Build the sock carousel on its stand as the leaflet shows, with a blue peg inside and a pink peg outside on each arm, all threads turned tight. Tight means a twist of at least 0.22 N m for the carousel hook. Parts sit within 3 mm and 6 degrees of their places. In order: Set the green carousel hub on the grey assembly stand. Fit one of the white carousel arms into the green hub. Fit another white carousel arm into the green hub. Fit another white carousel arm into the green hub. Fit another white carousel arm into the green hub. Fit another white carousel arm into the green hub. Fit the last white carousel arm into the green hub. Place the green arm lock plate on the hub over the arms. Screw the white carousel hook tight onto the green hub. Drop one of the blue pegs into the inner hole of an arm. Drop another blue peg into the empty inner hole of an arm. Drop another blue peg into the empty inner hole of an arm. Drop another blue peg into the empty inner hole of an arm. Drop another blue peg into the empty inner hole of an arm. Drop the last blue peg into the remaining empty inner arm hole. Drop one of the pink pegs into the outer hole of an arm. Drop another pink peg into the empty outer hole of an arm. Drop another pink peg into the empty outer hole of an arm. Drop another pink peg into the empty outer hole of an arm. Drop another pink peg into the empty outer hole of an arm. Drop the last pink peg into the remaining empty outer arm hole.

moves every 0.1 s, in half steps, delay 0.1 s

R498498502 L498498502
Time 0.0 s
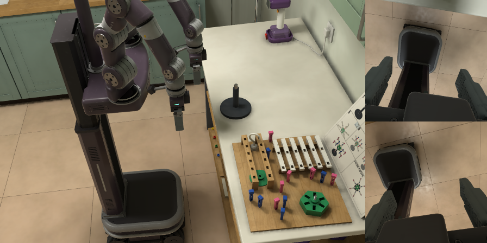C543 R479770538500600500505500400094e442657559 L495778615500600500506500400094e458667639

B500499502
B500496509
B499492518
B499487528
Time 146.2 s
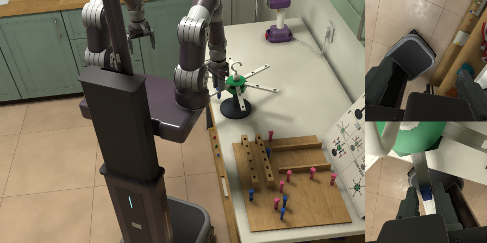C543 R519798620501600500556499417026e509675596 L433778673500600500596500528094e419668630

R551464441500490500500
R575480412500486500500
R584492397500484500500
R582502388500482500500
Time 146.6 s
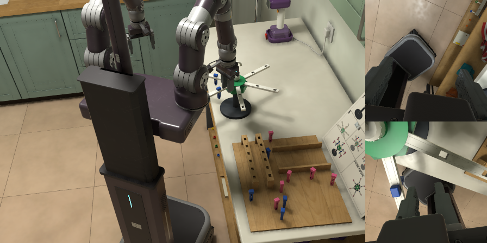C543 R533793604501600501563501422026e517670584 L433778673500600500596500528094e419668630

R579506384498480500500
R575508380498480498500
R569510378498480498500
R563516373496480498500
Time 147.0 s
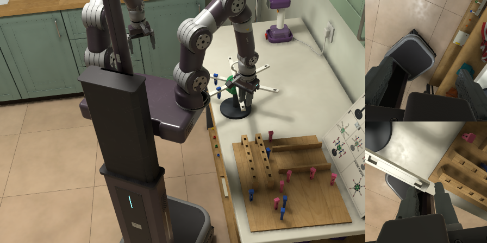C543 R549795580500600502574502432026e529671569 L433778673500600500596500528094e419668630

R559524371496480498500
R553530371496482498500
R547530370496482498500
R540530368496480498500
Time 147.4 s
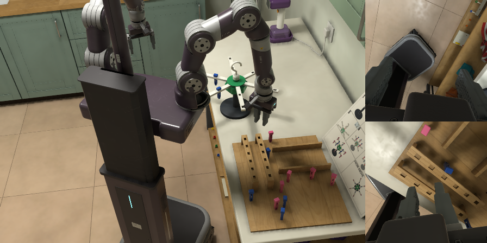C543 R562801550500600501583501445026e540676552 L434778673500600500596500528094e419668630

R534530364496480498500
R528530363498480498500
R522530363498482498500
R518530361496482500500
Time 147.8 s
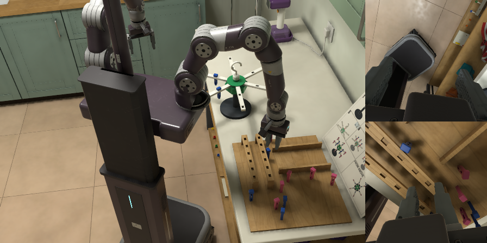C543 R568807526501600502589500455026e545684532 L434778673500600500596500528094e419668630

R512530360496480500500
R506530362496480500500
R502530362496482498500
R496532366496484498500
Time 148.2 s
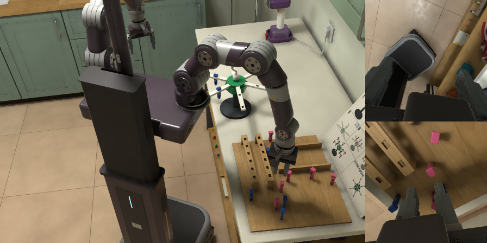C543 R570813497500600501595500468026e544693514 L434778672500600500596500528094e419668630

R491536375496484500500
R490534397496486500500
R492528427498490500500
R492520458
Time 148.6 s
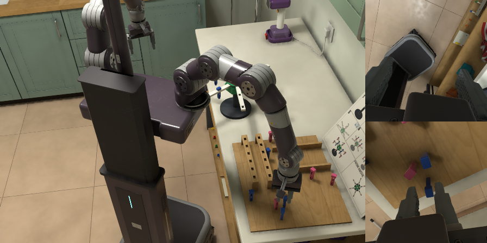C543 R569820476500600501597500477026e542704501 L433777672500600500596500528094e419668630

hold
hold
hold
hold
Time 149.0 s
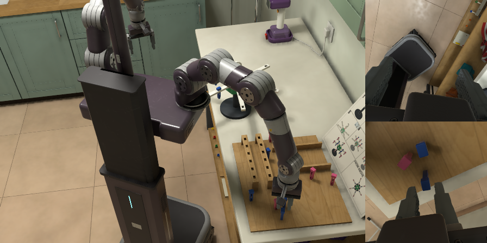C543 R568822473500600500598500478026e541705500 L433778672500600500596500528094e419668630

hold
hold
hold
R498498502
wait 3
R498516502
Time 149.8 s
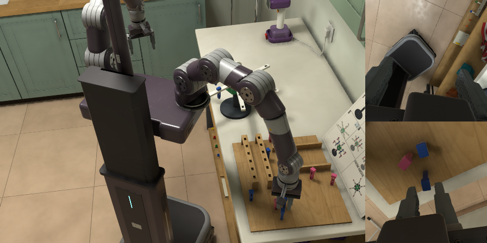C543 R568822474500600500598500478026e541705500 L433778672500600500596500528094e419668630

R498532502
R498536500
R498528500
R498514502
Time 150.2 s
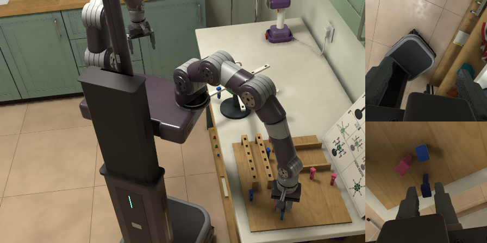C543 R568828473500600500598500478026e543711499 L434778672500600500596500528094e419668630

R498502502
hold
R498498500498500500474
hold
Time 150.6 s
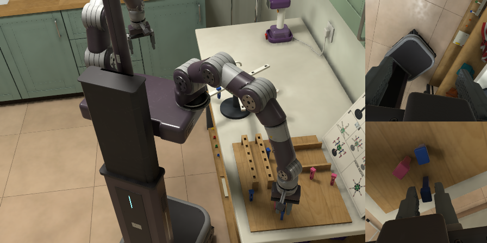C543 R568829474500600500598500478023e543711499 L433778672500600500596500528094e419668630

hold
hold
hold
hold
R498480502
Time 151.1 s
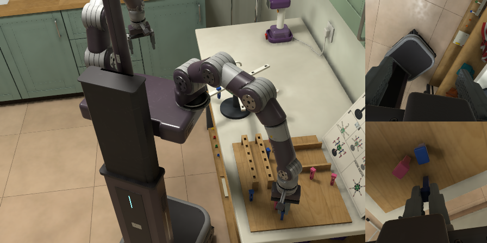C543 R568829474500600499598500478013e543711499 L433778672500600500596500528094e419668630

R498456506
R499426520500498500500
R500408536
R500408564502496500500
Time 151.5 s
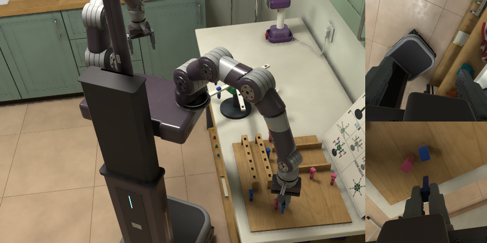C543 R568816477501600499598499479013e541699504 L433777672500600500596500528094e419668630

R499420592502494500500
R496442614502494502500
R495458626502494502500
R493468630504492502500
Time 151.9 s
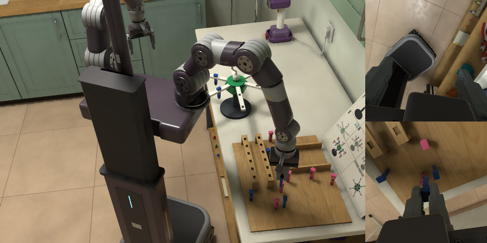C543 R568803499501600498598499483013e540684519 L433778672500600500596500528094e419668630

R489470630504492500500
R485470629504492500500
R481468629502492500500
R479468629502492500500
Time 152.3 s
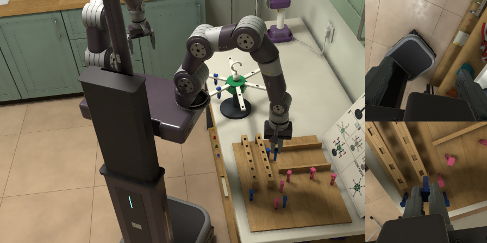C543 R566796526501600499599499488013e538675536 L434778672500600500596500528094e419668630

R477470629504492500500
R473470627504492502500
R471470627504492502500
R469470626504492502500
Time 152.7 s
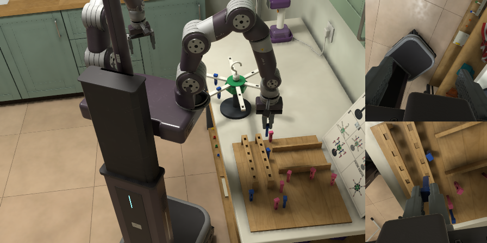C543 R561790553501600499600499494013e532669552 L433778673500600500596500528094e419668630

R465470624504492500500
R461468622504492500500
R459470622504492502500
R457478624504492502500
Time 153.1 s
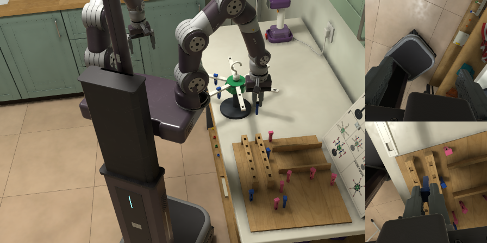C543 R554784579501600499600499500013e523665565 L433778673500600500596500528094e419668630

R455486622504492502500
R456498614502492502500
R458508602502494502500
R468518574504496502500
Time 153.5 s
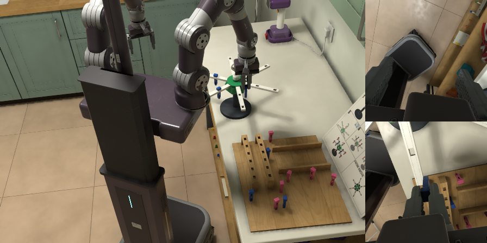C543 R544784605501600499600499505013e519666578 L433778673500600500596500528094e419668630

R479520545
R489512519504498500500
hold
hold
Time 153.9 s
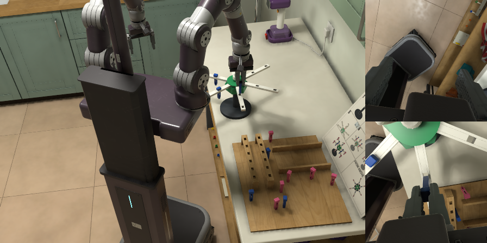C543 R542786609501600501600499507013e519668582 L433778673500600500596500528094e419668630

hold
R500500500
hold
R498502498
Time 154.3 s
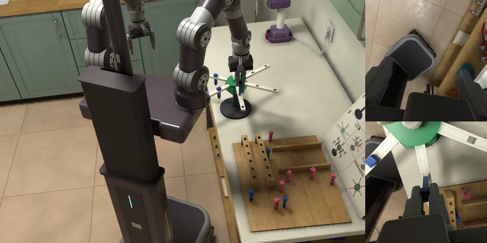C543 R542786609501600501600499506013e519668582 L433778673500600500596500528094e419668630

R498506498500502500500
R498510498
R498514498
R498522498502500500500
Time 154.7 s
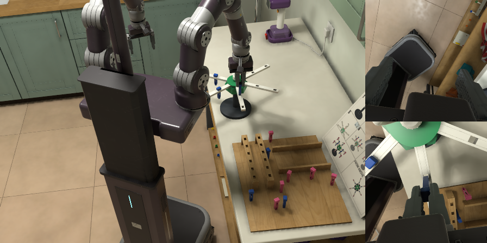C543 R542789609500600501600500506013e520670583 L433778673500600500596500528094e419668630

R500534498
R500540498
R500542500
R500534500
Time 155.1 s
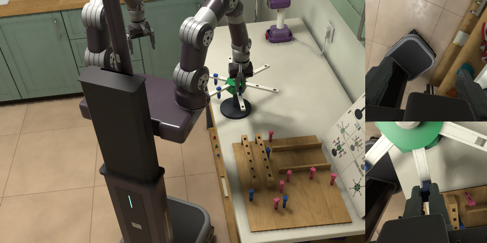C543 R542797609500600501600500506013e524675587 L433778673500600500596500528094e419668630

R498524498
R498514498
hold
hold
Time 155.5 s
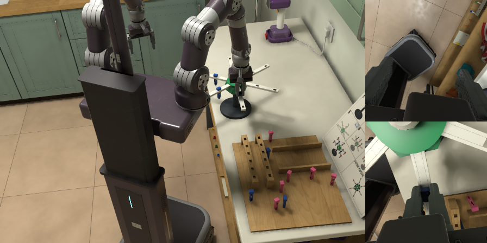C543 R542801609500600501600500506013e525678589 L433778673500600500596500528094e419668630

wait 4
R498498496
hold
hold
hold
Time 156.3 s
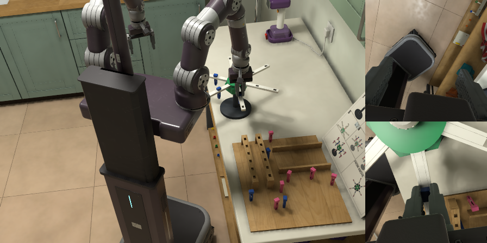C543 R542801609500600502600500506013e525678589 L433778673500600500596500528094e419668630

R500498498500500500513
hold
hold
hold
R498488498
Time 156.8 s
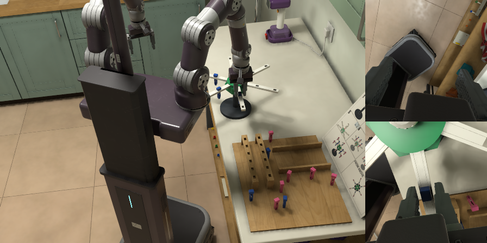C543 R542801609500600501600500506026e525678589 L433778673500600500596500528094e419668630

R498466496
R510454471500512500500
R528462427500528500500
R542480390498542500500
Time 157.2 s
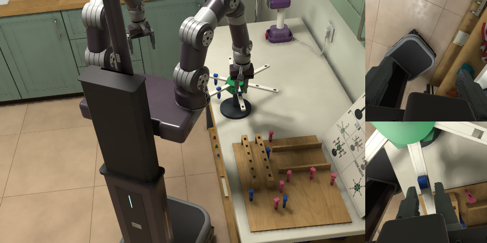C543 R545794602501600502600500496026e524672581 L433778673500600500596500528094e419668630

R545500372498550500500
R540516366498554500500
R530524363496554500500
R522530361496554500500
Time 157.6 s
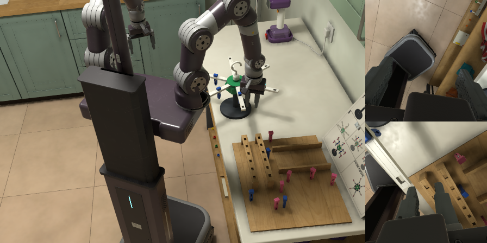C543 R554796572500600501590500456026e532672566 L434778673500600500596500528094e419668630

R514534361496554500500
R506538360496554500500
R496538362496554500500
R490538361498554500500
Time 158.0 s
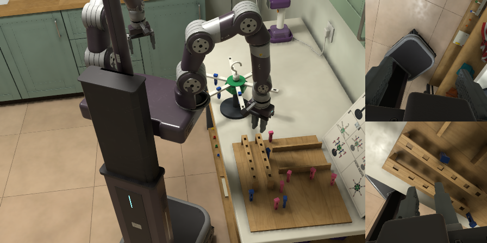C543 R556804546500600501570500428026e540678547 L433778673500600500596500528094e419668630

R482538363498554498500
R474536362498552498500
R466536366498552500500
R461538372498550500500
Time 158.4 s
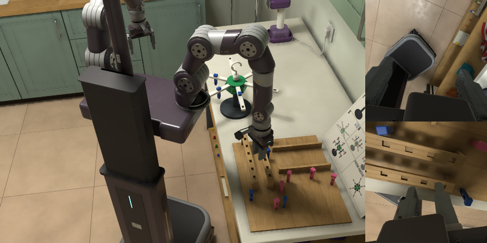C543 R551812518500600501538500408026e540685524 L433778672500600500596500528094e419668630

R457542381498546500500
R461540404498538500500
R472534432498526500500
R482522461496514500500
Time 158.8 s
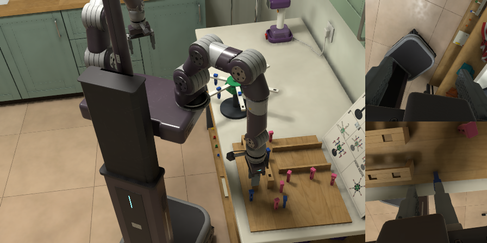C543 R544820498500600501512501401026e535694507 L433777672500600500596500528094e419668630

R491510483498506500500
hold
hold
hold
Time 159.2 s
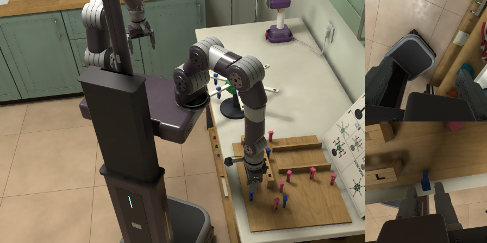C543 R543822496500600500509500400026e534695506 L433778672500600500596500528094e419668630

hold
hold
R498498502
hold
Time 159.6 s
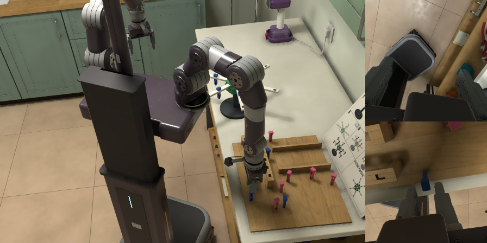C543 R543822496500600500509500400026e534695506 L433778672500600500596500528094e419668630

hold
hold
R498516500500504500500
R498534500500508498500
R498536502
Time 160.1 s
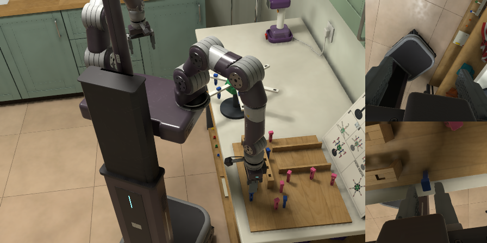C543 R543825496500600500507500400026e535699504 L433778672500600500596500528094e419668630

R500528500
R498514500
R498504502
hold
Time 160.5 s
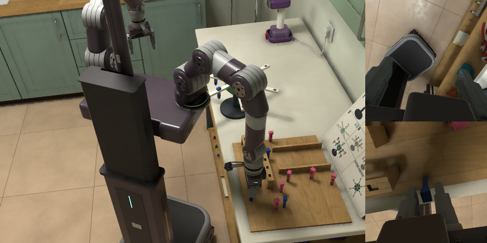C543 R543829496500600500506500400026e536702503 L434778672500600500596500528094e419668630

R498498500500500500474
hold
hold
hold
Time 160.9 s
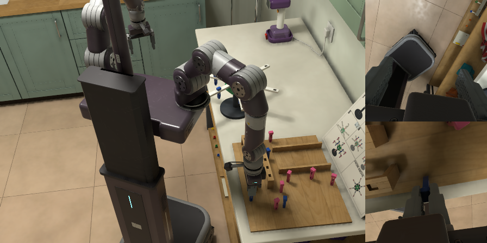C543 R543829496500600500506500400013e536702503 L433778672500600500596500528094e419668630

hold
hold
R500478502
R502454506500496500500e502456508 Le500502500
R507426520500488500500
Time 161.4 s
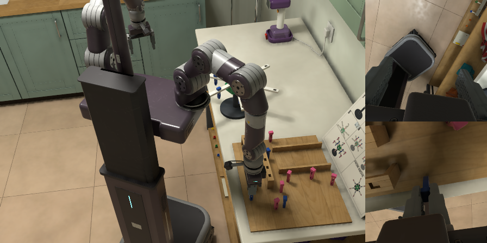C543 R543823497500600499508499400013e535698504 L433777672500600500596500528094e419668630

R514410539500476500500
R524414569500458500500
R533430598502442500500
R537450616502430502500
